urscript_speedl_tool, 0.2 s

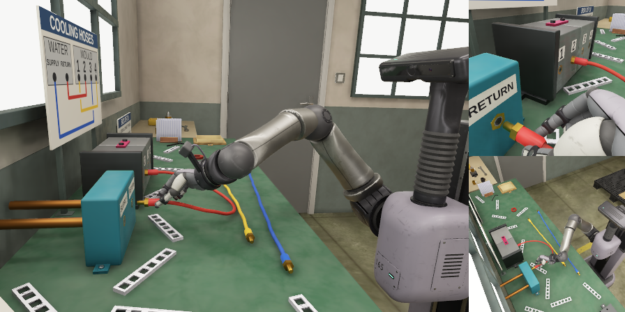R -152 256 649, -71 68 -21, -30 -2 95, 5, tips 14 26 104, 13 49 105, 5 38 53, -8 36 47. Base. Camera 1184, 1 23 97, 100 -4 0

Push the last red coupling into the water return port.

speedl(in_tool([0.001, 0.004, 0.005, 0.03, 0.00, -0.03]), a=5)
rq_move(255)
set_thumb([0.000, 0.000, 0.000])
set_index([0.000, 0.000, 0.000])
set_middle([0.000, 0.000, 0.000])
set_ring([0.000, 0.000, 0.000])
set_base([0.000, 0.000, 0.00])
